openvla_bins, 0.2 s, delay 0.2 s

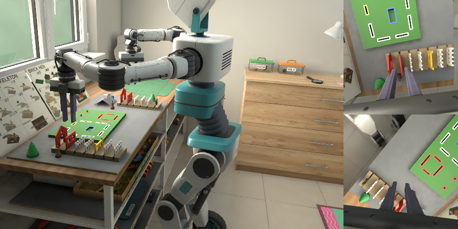R -224 -179 1781, -4 94 34, -93 9 -37, 25. L -423 18 1326, -6 94 34, 98 12 -16, 24. Base. Camera 641, 5 -94 -34

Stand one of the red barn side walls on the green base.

120 133 169 126 163 139 49 128 140 132 128 128 128 49 128 128 128
